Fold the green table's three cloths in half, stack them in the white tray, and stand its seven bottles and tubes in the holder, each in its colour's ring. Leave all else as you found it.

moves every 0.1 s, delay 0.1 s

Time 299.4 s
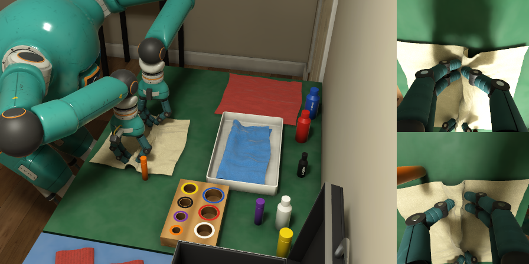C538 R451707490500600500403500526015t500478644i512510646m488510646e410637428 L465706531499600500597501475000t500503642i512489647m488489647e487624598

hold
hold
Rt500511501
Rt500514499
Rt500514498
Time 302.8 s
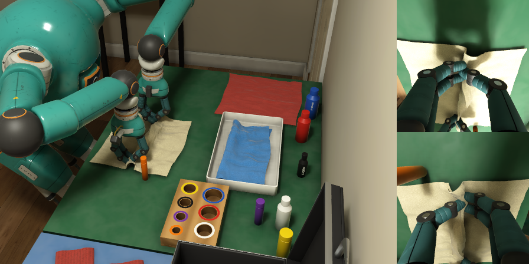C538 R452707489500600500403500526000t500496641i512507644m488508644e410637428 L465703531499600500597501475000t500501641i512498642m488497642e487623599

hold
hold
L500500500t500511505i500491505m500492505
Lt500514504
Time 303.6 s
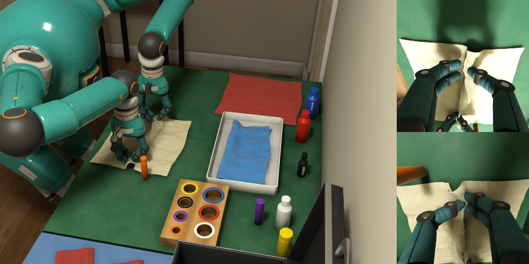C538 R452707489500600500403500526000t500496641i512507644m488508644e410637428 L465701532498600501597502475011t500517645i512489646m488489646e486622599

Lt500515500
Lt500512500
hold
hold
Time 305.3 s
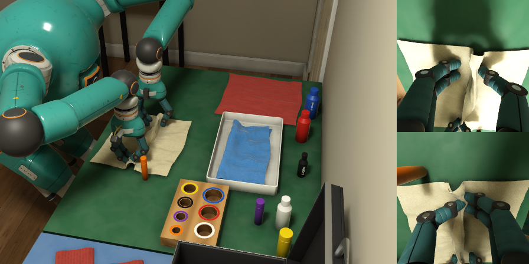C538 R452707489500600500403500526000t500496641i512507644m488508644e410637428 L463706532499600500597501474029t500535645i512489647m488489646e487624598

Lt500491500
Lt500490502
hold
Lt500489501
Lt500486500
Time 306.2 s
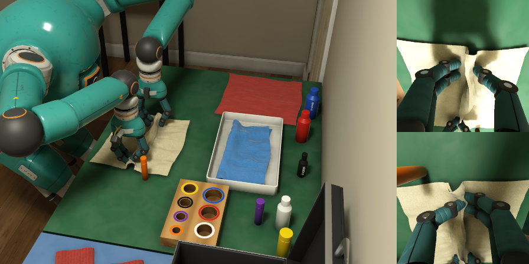C538 R452707489500600500403500526000t500496641i512507644m488508644e410637428 L464705532500600500597500474019t500525648i512489647m488489646e487623598

hold
hold
hold
hold
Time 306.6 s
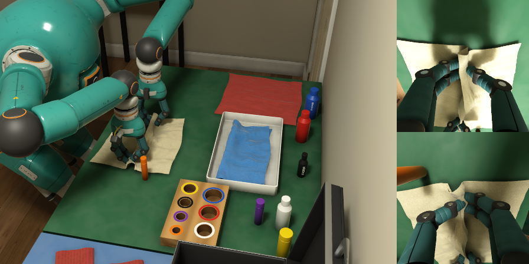C538 R452707489500600500403500526000t500496641i512507644m488508644e410637428 L464705532499600500597501474008t500514646i512489647m488489646e487624598

L498503501500500501500t500496499
L498502501500500500500
hold
hold
hold
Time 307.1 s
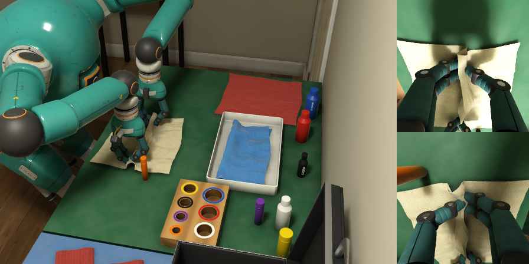C538 R452707489500600500403500526000t500496641i512507644m488508644e410637428 L464706532500600500597500474006t500512646i512489647m488489646e487624598

Lt500487493i500512494m500512494
hold
Lm500511494
Lt500492496i500509494m500509495
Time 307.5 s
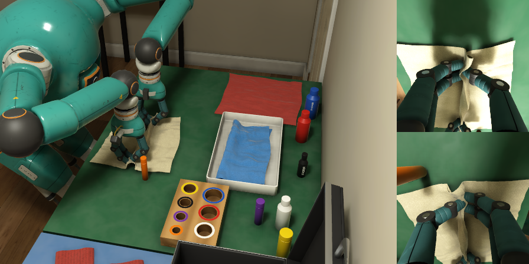C538 R452707489500600500403500526000t500496641i512507644m488508644e410637428 L463706532499600500597501474000t500507643i512493644m488494644e487624598

hold
Li500509495
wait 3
R499496500 L500495501
R499490501 L500490501
R500485501500499500500i500491495 L501486502500499499500
R501483501 L501484502
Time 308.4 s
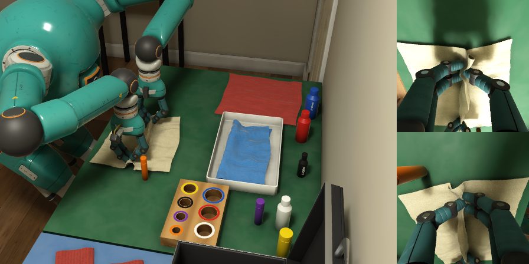C538 R452705490500600500403500526000t500496641i512507644m488507644e410637428 L463704532499600500597501474000t500507643i512493643m488494643e487623598

R501483502 L501482502
R501482502 L501482503e496486506
R501482503500499500500 L501482503500499500500e496486507
R502483503 L501483503e498492506
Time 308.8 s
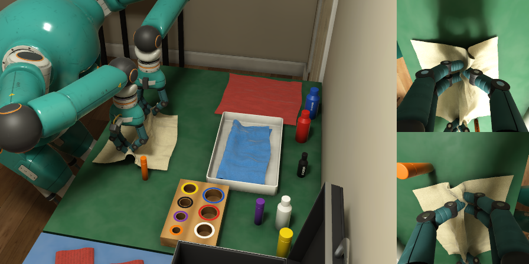C538 R452698490500600500403500525000t500496641i512507644m488507644e410634428 L464697533500600500597500475000t500507643i512493643m488494643e485618601

R502485502500499500500 L501485503500499500500e499494506
R502488502 L502487502e498493505
R501493501 L501492502
L500498501
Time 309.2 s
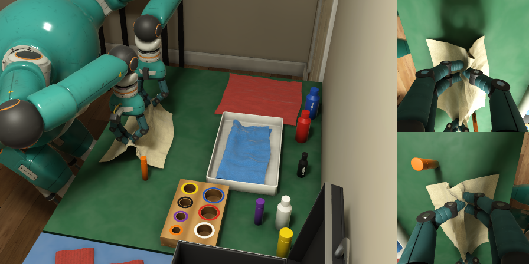C538 R453691492500600500403500524000t500496641i512507644m488507644e411632429 L464690534500600500597500476000t500507643i512493643m488494643e484615603

hold
R500500500
hold
R500499500 L500499500
R501492500 L501492500
R502484500500499499500 L502484501500499499500
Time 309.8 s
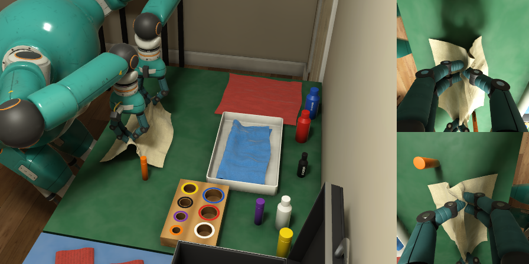C538 R453691492500600500403500524000t500496641i512507644m488507644e411632429 L464689534500600500597500476000t500507643i512493643m488494643e484614603

R503479501 L503479501
R505478501499499499500 L504478501
R507478500 L506479500500500499500
R508479499500499499500 L507480500500499498500
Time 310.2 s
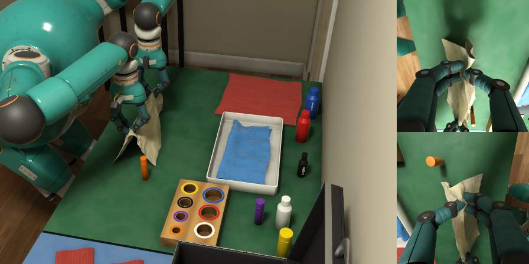C538 R454682492501600500403501523000t500496641i512507644m488507644e412630430 L465681535501600500597499477000t500507643i512493643m488494643e483611605

R509480499500499498500e503493503 L508481499500499498500
R511482499499500497500e506494504 L509482499500499498500
R515484498499500497500e507495504 L513483499499500497500
R519484497499499496500 L517484497499500496500
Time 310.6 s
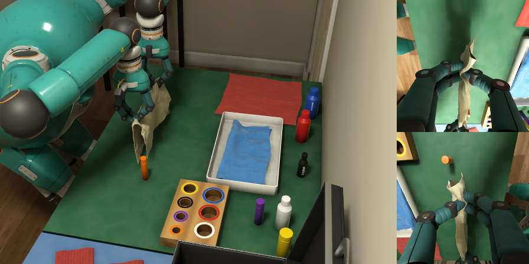C538 R458674492504600499403504522000t500496641i512506644m488507644e414628431 L468673534504600500598496478000t500507643i512493643m488494643e481607606

R523485495499499495500 L522486495499499495500
R527485494499500495500 L525486494499499495500
R530488493499499495500 L529488493499499495500
R531490493499499495500 L531491493499500495500
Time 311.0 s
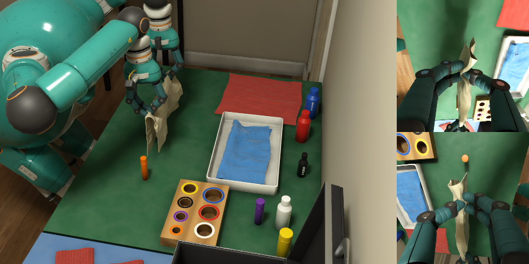C538 R468667490510599498403510521000t500496641i512506644m488507644e418627433 L477666533510599498597490479000t500507643i512493643m488495643e480606607

R530494493498500495500 L530495493499500495500
R530497493498500495500 L529497493499500495500
R530499493499500495500e509500504 L529499493498499495500e500500496
R530500493499500494500 L530501493498499494500
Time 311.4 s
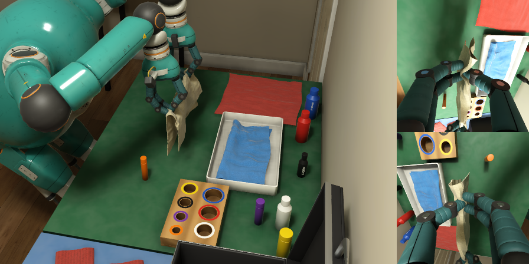C538 R482664487517599496404517520000t500496641i512506644m488507644e424628435 L491663530517598497596483480000t500507643i512493643m488495643e481607605

R530500493499500494500 L530501493499500494500
R531501493499500494500 L530501493499501495500
R531500493499500494500 L531501492499500495500
R530500493498500494500 L530501492498500494500
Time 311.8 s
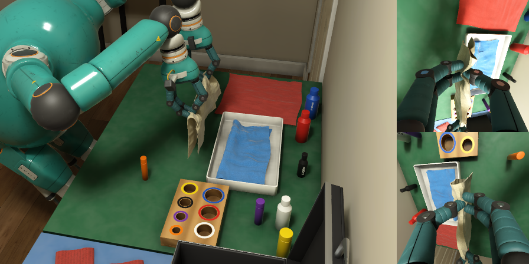C538 R495664484524597495405525520000t500496641i512506644m488507644e428629437 L504663527525597495595475480000t500507643i512493643m488495643e481608603

R529500493499500495500 L529500493498500494500
R528500493499500495500 L528500493499500495500
R528500493499500495500e509500506 L528501493499500495500
R527501494499500495500e507500505 L527503494499500495500
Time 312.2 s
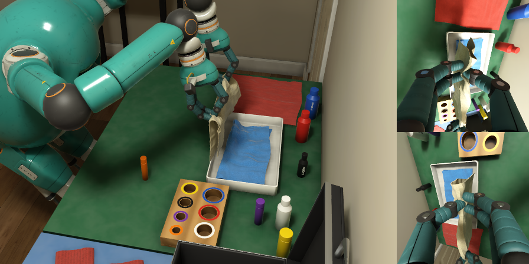C538 R508664481531595493407532519000t500496641i512506643m488507644e433630440 L517663524532595494593467481000t500507643i512493643m488495643e482611599

R526502495499500495500 L526503495499500495500
R525504495499500495500 L524504494499500495500
R524505494499500495500 L523505494498500496500
R522506495499500495500 L522507494498500496500
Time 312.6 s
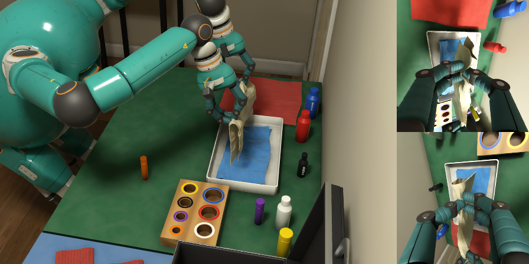C538 R519665478538592492410538519000t500496641i512506643m488507644e437631443 L528664522538592493590461481000t500507643i512493643m488495643e482614596

R521506495499500496500 L521507495499500496500
R520506496499500496500 L520506495499500496500
R518506496499500496500 L519506496499500496500
R516505496499500497500 L516506497
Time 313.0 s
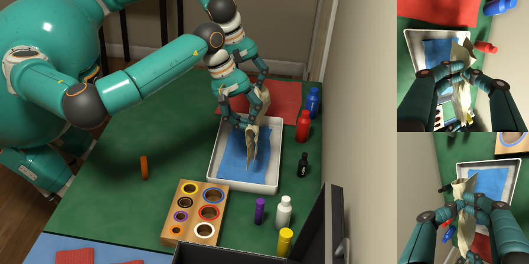C538 R528668476543590491412544518000t500496641i512506643m488507644e440633445 L538667519543590491588456482000t500507643i512493643m488495643e483618592

R510503498 L509503498500500498500
R503501499500500499500 L503501499
hold
hold
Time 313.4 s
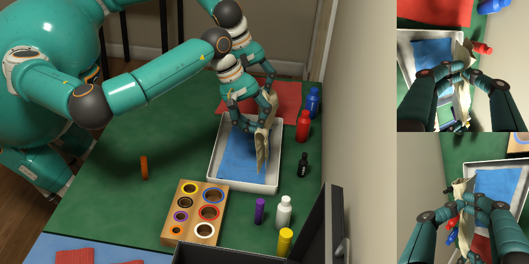C538 R533670475545589490413546518000t500496641i512506643m488507644e442635446 L542668519546588491586453482000t500507643i512493643m488495643e483620590

hold
hold
hold
hold
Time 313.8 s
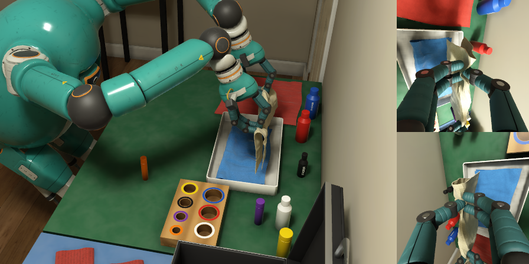C538 R533670475546588490413547518000t500496641i512506643m488507644e442635446 L542668519546588491586453482000t500507643i512493643m488495643e483620590

hold
hold
hold
hold
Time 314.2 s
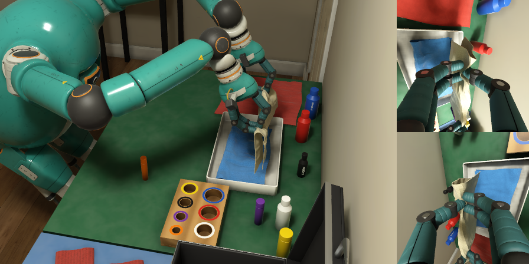C538 R533669475546588490413547518000t500496641i512506643m488507644e442635446 L542668519546588491586453482000t500507643i512493643m488495643e483620590

R501500500
R504501499500500499500 L503502499
R507502498 L507504497499500499500
R508504498499500498500 L509506496499500498500
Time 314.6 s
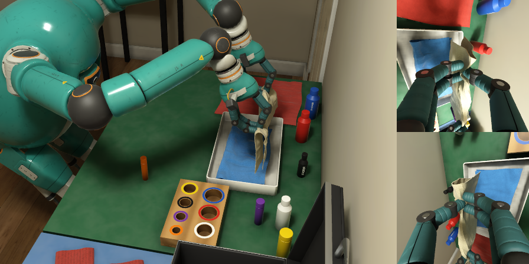C538 R534670475546588490414547518000t500496641i512506643m488507644e442635446 L542668518546588491586453482000t500507643i512493643m488495643e483620590

R509504498499500497500 L509506497499500498500
R509504498 L508507497499500498500
R508505497500500498500 L508508497499500497500
R508507498500500497500 L507509498499500497500
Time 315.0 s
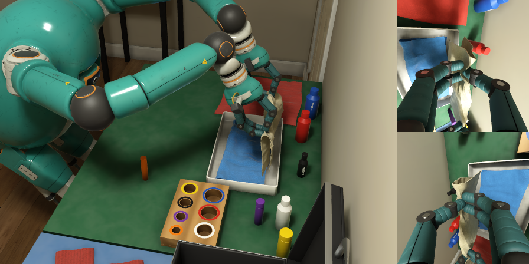C538 R537671474548587490415550518000t500496641i512506643m488507644e443636447 L546671517548587490585451482000t500507643i512493643m488495643e483623588

R507508497499500497500 L506510498499500497500
R507508498499500498500 L506511498
R506509499 L505513499
R505512499500500499500e501501501 L504514499
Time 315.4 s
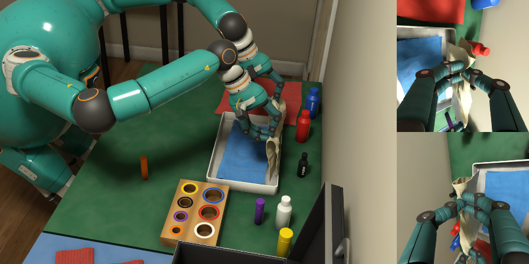C538 R540674473551585489417553517000t500496641i512506643m488507644e444638447 L549675516552585489583447483000t500507643i512493643m488495643e484625588

R504513499e500502499 L503515499
R501510500500500500500 L500511500
R498507501501500501500 L498507501500500501500
R491504502501500502500 L493504502501500502500
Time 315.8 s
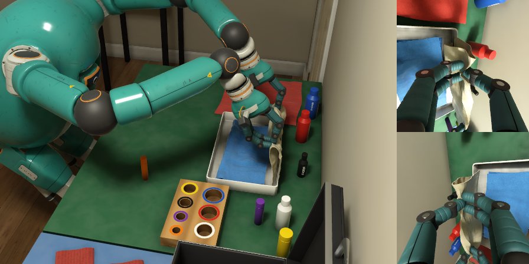C538 R542679473552585489417553517000t500496641i512506643m488507644e444639447 L550681516552585489583447483000t500507643i512493643m488495643e484628587

R485502503501500503500 L488502503501500503500
R483502503500500504500 L486501503501500503500
R483503503500500504500 L487502503501500503500
R485505504501500504500 L488504502501500504500
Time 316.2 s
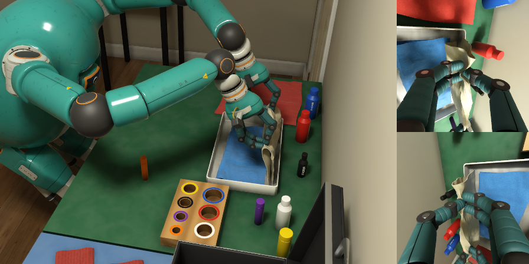C538 R537681474549587490415550518000t500496641i512506643m488507644e442639445 L546682517548587490585450482000t500507643i512493643m488495643e485628589

R486507503501500503500 L488505502501500504500
R487508503501500504500 L489507503501500504500
R487508503501500504500 L489507503500500504500
R488508503501500504500 L490507502500500504500
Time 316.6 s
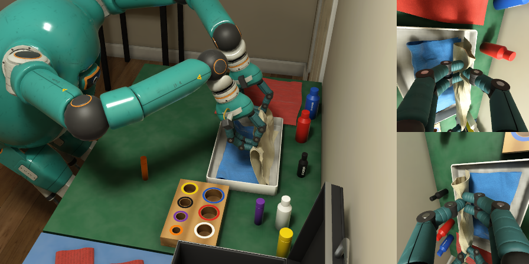C538 R530683475544589491413545518000t500496641i512506643m488507644e440639443 L541685518544589491588455482000t500507643i512493643m488495643e485627591

R489509502501500505500 L491508502501500505500
R489509502501500505500 L491509502502500505500
R490510502501500505500 L491509502501500505500
R490510502501500504500 L491508502501500504500
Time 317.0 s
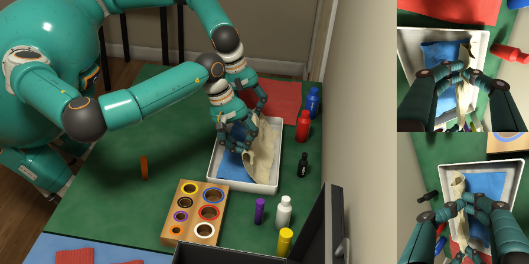C538 R525687476538592492410539519000t500496641i512506643m488507644e439640442 L537688519538592492590461481000t500507643i512493643m488495643e486628591

R491510502501500504500 L493508502501500504500
R492509502501500505500 L493508501501500505500e499500497
R493509502501500505500 L494508501501500505500e499501498
R494510501501500505500 L494507501501500505500
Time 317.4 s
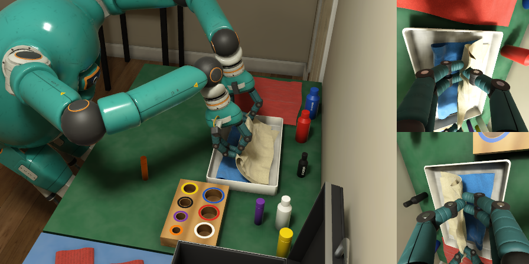C538 R521691477532595493407533519000t500496641i512506643m488507644e439641442 L533692519531595493593468481000t500507643i512493643m488495643e486629591

R494510501501500505500 L495507501501500505500
R495509501501500505500 L496506501501500504500
R496508501501500504500 L496507501501500504500
R496508501501500504500 L496507501501500504500
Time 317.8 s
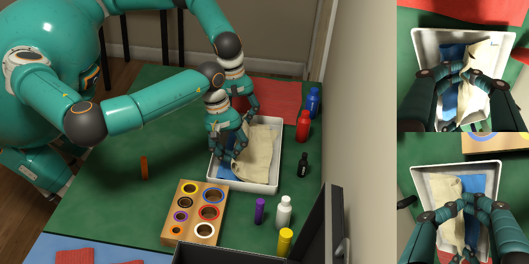C538 R518695478525597495405526520000t500496641i512506643m488507644e439643442 L531695520525597494595474481000t500507643i512493643m488495643e486631591

R496508501501500503500 L496506500501500504500
R498505501e500499500 L498503500
Re501496501
hold
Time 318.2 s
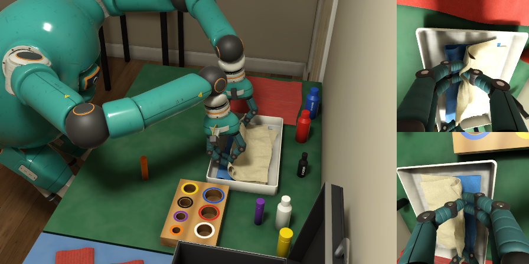C538 R517699478521598496404521520000t500496641i512506643m488507644e440644442 L529697520520598495596480480000t500507643i512493643m488495643e487633589

hold
R498500500500500501500 L498500501
R495499500500500502500 L495500502
R494498501 L494499502501501501500
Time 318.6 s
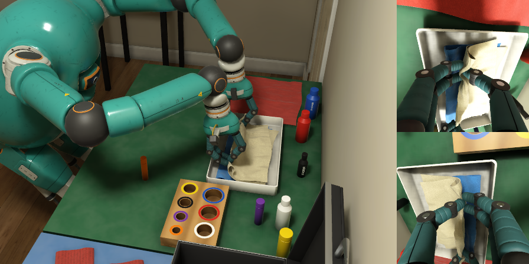C538 R517699478520598496404521520000t500496641i512506643m488507644e440643442 L529697520520598495596480480000t500507643i512493643m488495643e487633590

R495498501501500501500 L494500502
hold
R499500499500500501500
hold
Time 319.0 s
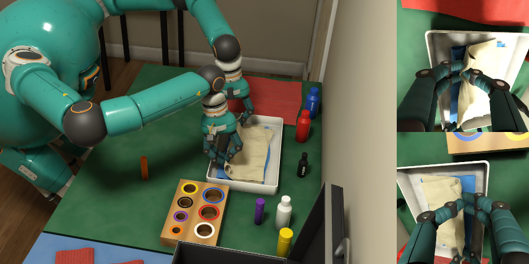C538 R515698479519598496404519520000t500496641i512506643m488507644e439643442 L527698521519598496596481479000t500507643i512493643m488495643e487632591

hold
Rt500495504i500510503m500509503
Ri500512503m500511503
Rm500511503
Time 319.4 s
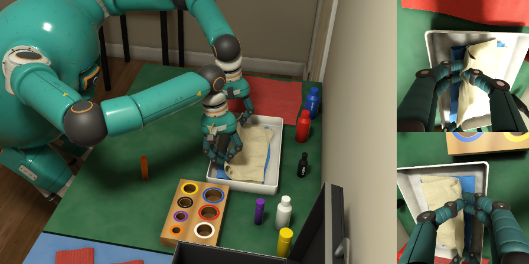C538 R514698478518598496404518520000t500494643i512509644m488509645e439643442 L527697521519598496596481479000t500507643i512493643m488495643e487632591

Ri500511501m500511501
Ri500507501
hold
hold
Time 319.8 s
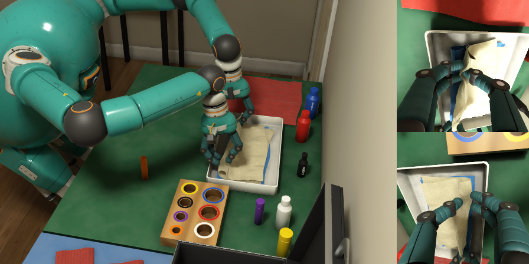C538 R514698478518598496404518520013t500491645i512521646m488521646e439643442 L527697521519598496596481479000t500507643i512493643m488495643e487632591

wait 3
Lt500502502i500488503m500488503
hold
Li500488503m500488503
Li500490502m500489502
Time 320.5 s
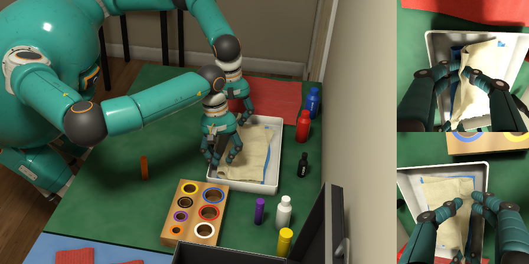C538 R514698478518598496404518520014t500491645i512522647m488523646e439643442 L527697521519598496596481479003t500508644i512487645m488488645e487632591

hold
hold
hold
hold
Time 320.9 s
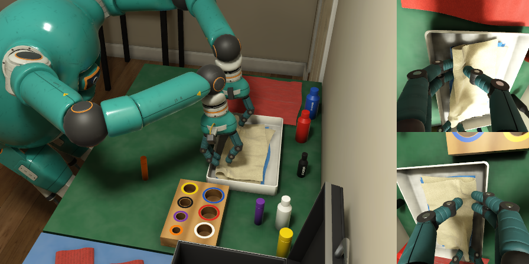C538 R514698478518598496404518520014t500491645i512522647m488523646e439643442 L527697521519598496596481479013t500509645i512478647m488478647e487632591

Lm500499500
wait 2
R499495501 L499494500
R497490502500500499500 L497488501500499500500
R496485502 L496484501
R494484501500500498500 L497485501
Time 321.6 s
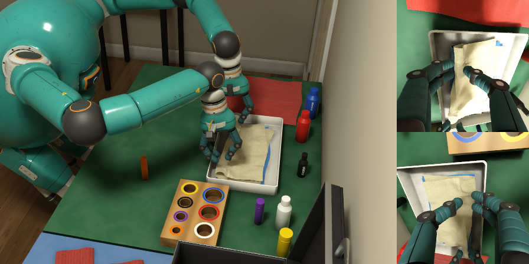C538 R514695479519598496404519520014t500491645i512522647m488523646e439642442 L526694521519598496596480480014t500509645i512478647m488477647e487631591

R493483502 L497486500499500499500
R493483502499500498500 L497488500499500498500
R493484502 L498490500
R494487501500500499500 L499493501500500499500
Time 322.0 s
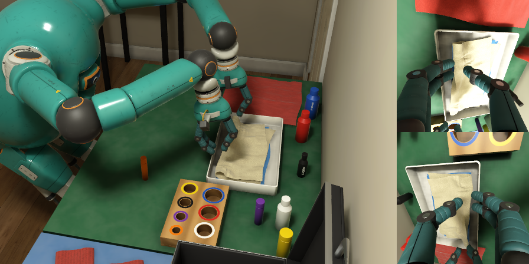C538 R511688480522597495405522520014t500491645i512522647m488523646e437639440 L525689521521598495596479480014t500509645i512478647m488477647e486627593

R496493500
hold
hold
hold
L508501499500500498500
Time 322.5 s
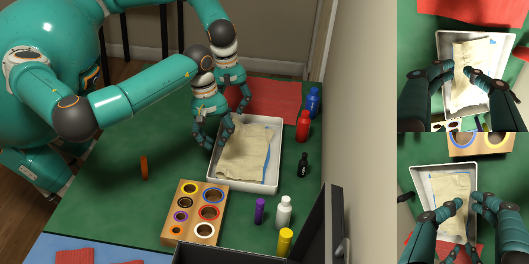C538 R510685480522597496405523520014t500491645i512522647m488523646e435638440 L525687522522598495596478480014t500509645i512478647m488477647e486626593

L515502499499500495500
L520504499499500494500
L521506500499500494500
L520509499498500493500
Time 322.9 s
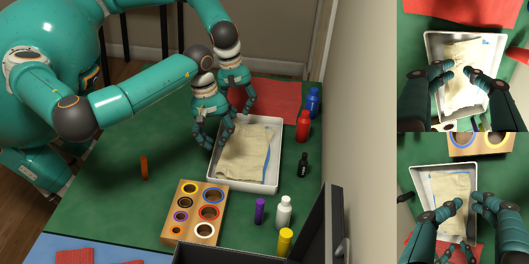C538 R510685480522597496405523520014t500491645i512522647m488523646e435638440 L530688521527596495594473481014t500509645i512478647m488477647e486627593

L519512499498500492500
L516513499498500492500
L514513499499500494500
L512515500499500496500
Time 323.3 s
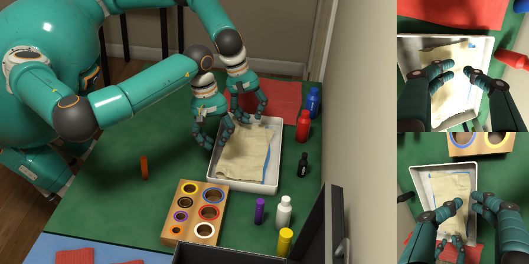C538 R510685480522597496405523520014t500491645i512522647m488523646e435638440 L538692521537593492591462481014t500509645i512478647m488477647e487630592

L509517499
L506518500
L505516500
L503510500
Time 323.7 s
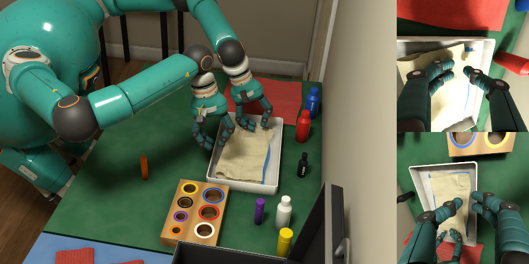C538 R510685480522597496405523520014t500491645i512522647m488523646e435638440 L543699521540591492589459481014t500509645i512478647m488477647e488634591

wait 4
L500500500
hold
L502500499
L503500498
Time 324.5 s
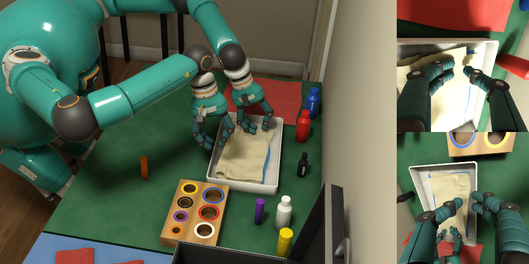C538 R510685480522597496405523520014t500491645i512522647m488523646e435638440 L543701521540591492589459481014t500509645i512479646m488477647e488636591

L504501497
L504501496i500499500
L505501496
L504501497
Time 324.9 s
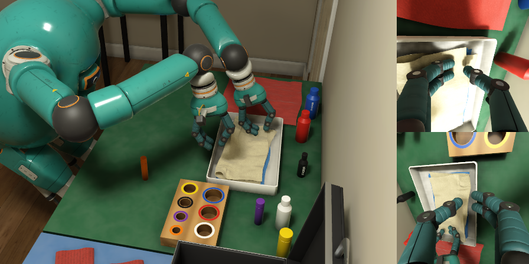C538 R510685480522597496405523520014t500491645i512522647m488523646e435638440 L545701520540591492589459481014t500509645i512478647m488477647e487637589

L504501497
L504500497
hold
L501501499500500500500
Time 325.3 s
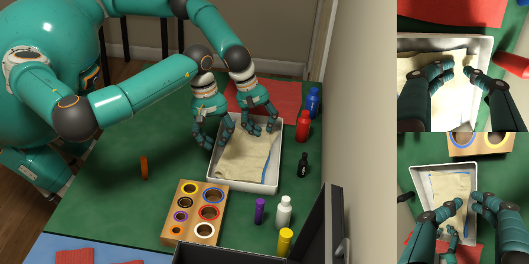C538 R510685480522597496405523520014t500491645i512522647m488523646e435638440 L546701518540591492589459481014t500509645i512478646m488477647e486638587

L500501500
hold
L500500500
L500496500
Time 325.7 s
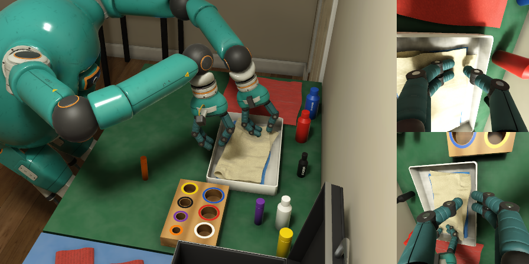C538 R510685480522597496405523520014t500491645i512522647m488523646e435638440 L547701518540591492589459481014t500509645i512478646m488477647e486638586

L500490500
L499483500
L497480500
L497486501
